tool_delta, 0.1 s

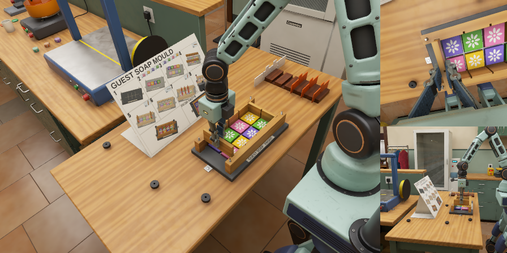R 24 671 606, -1 100 -1, 72 1 69, 11. Base. Camera 774, -7 70 71, 100 10 0

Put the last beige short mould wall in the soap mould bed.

R500500514500500500489 B500500500
